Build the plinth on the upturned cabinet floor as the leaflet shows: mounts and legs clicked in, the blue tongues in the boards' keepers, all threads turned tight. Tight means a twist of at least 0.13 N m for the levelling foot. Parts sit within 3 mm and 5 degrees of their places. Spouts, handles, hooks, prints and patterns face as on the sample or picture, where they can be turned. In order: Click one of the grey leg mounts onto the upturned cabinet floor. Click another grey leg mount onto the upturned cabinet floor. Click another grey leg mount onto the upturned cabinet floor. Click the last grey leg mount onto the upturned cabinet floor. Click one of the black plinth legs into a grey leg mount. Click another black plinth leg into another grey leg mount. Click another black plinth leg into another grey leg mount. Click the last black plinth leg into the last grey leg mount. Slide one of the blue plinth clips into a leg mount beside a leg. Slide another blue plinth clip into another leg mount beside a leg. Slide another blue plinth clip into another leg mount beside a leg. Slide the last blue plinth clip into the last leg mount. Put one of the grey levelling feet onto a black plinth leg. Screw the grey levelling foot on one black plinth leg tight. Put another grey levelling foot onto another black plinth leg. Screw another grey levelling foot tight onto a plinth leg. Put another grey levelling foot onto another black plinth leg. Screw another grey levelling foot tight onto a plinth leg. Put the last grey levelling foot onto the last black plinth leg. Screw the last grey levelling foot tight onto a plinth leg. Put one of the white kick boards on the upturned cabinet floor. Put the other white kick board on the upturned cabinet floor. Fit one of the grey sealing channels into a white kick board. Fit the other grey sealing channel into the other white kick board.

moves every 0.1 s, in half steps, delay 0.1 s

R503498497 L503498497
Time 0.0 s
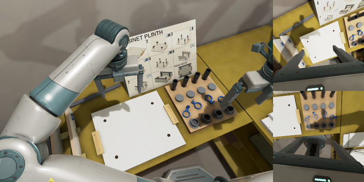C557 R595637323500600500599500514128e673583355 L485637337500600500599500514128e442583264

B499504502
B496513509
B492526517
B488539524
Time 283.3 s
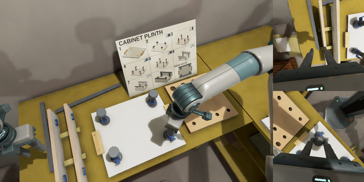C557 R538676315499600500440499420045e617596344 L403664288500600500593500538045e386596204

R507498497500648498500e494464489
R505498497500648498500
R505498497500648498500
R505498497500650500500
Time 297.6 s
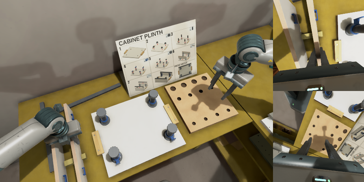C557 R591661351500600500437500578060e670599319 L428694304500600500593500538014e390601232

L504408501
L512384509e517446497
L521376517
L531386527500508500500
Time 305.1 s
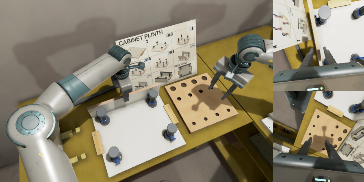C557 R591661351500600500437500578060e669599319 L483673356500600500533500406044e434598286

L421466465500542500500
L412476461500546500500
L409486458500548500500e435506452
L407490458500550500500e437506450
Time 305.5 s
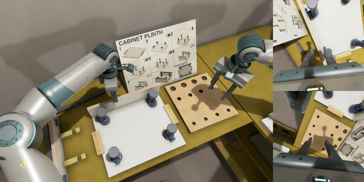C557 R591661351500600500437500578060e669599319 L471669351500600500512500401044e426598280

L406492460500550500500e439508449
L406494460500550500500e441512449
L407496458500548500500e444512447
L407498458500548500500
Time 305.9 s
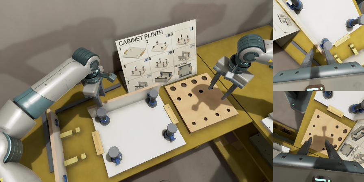C557 R591661351500600500437500578060e670599319 L456668345500600500484500401044e416599271

L407498458500548500500
L409496458500550500500
L409496458500550502500
L407496458500550502500e460512449
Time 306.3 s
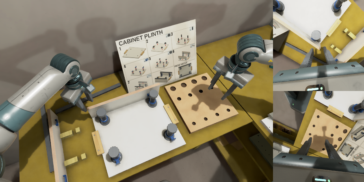C557 R591661351500600500437500578060e670599319 L441668339501600501457501410044e406601262

L407496458500548502500e462510447
L406496460500548500500e464514449
L406498460500548500500e466514450
L407498458500550500500
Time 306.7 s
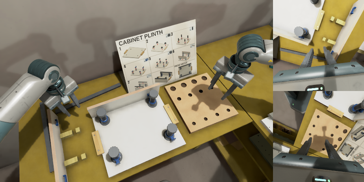C557 R591661351500600500437500578060e670599319 L426667332500600500434500425044e399603252

L407500458500550500500
L409502458500550500500
L410508461500548502500
L416514462500546502500
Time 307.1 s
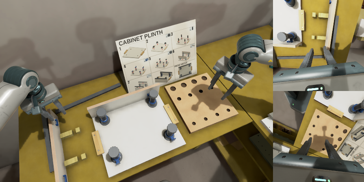C557 R591661351500600500437500578060e670599319 L411668326501600500416501446044e394606243

L433520470500532502500e484516470
L454522478500518500500e490512481
L476516489
hold
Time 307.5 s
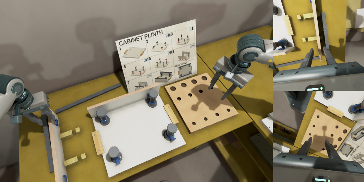C557 R591661351500600500437500578060e670599319 L400671322500600500408500462044e390609237

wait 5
L502498498
hold
hold
hold
L499492504
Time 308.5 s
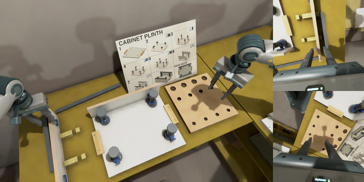C557 R591661351500600500437500578060e670599319 L399672321500600500407500462044e390609237

L496482511
L491462525
L486446538
L482436547
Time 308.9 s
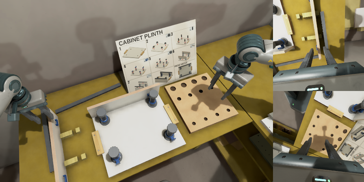C557 R591661351500600500437500578060e670599319 L398668324500600500407500462044e391608238

L482434549
L486446540
L490458527
L493476513
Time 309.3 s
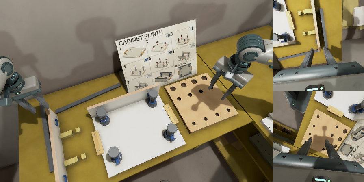C557 R591661351500600500437500578060e670599319 L396659332501600500407501462044e395604247

L497486505
hold
hold
hold
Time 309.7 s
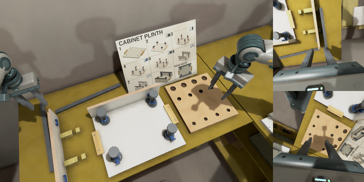C557 R591661351500600500437500578060e670599319 L395657333500600500407500462044e397603249

L505504487
L510512471500502502500e488500477
L520524445e474508450
L529534420e464514429
L540546398e456524409
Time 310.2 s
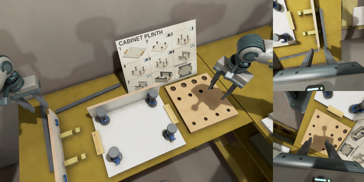C557 R591661351500600500437500578060e670599319 L396658330499600500407499463044e395603245

L545554383500500498500e455530401
L548560377e458534397
L547570381e465540405
L542586394e472544419
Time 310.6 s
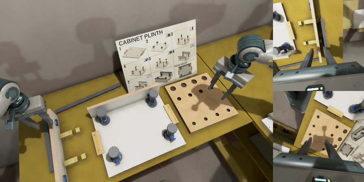C557 R591661351500600500437500578060e670599319 L404668310499600501407499463044e386609225

L536602414e479548436
L524608442e486546460
L513602468
L505580487
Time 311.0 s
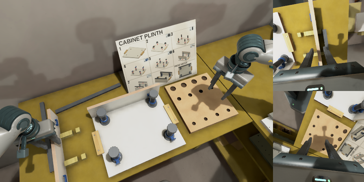C557 R591661351500600500437500578060e670599319 L409682298499600500407499463044e383614216

L503556495
L500532498
hold
hold
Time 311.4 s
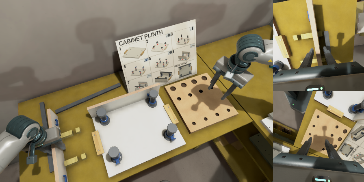C557 R591661351500600500437500578060e669599319 L409694297500600500407500463044e383619216

L500500498500500500460
L502498498500500500460
L502498498500500500465
L500498498
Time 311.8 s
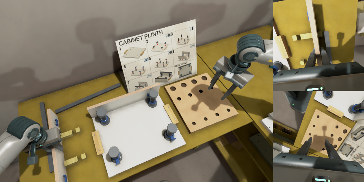C557 R591661351500600500437500578060e669599319 L409694297500600500407500463014e383619216

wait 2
L500484498
L500466498
L502432498
L507402497500498500500
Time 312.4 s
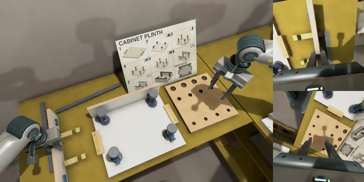C557 R591661351500600500437500578060e669599319 L409693297500600500407500463014e383619216

L519380498500486500500e507448506
L533376497500472500500
L554384495500460500500
L575400493500454502500
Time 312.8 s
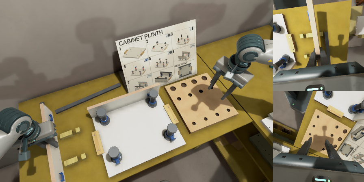C557 R590661351500600500437500578060e669599319 L412676296500600500410500456014e384612216

L596422491500452500500
L610444490500450500500
L620464490500450500500e520460549
L627480490500450500500e527456559
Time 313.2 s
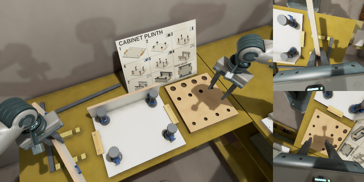C557 R591661351500600500437500578060e669599319 L428662295500600500428500431014e387603223

L629488490500450500500e530456563
L629492488500450498500e535458569
L629494488500450498500e540456572
L629494488500450498500e546454575
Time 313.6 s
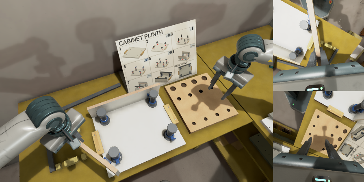C557 R591661351500600500437500578060e669599319 L449660294499600500451500413014e392595233

L629494488500450498500e555452581
L629494490500450498500e561450582
L629496490500450498500e566450583
L629496490498450498500e575446583
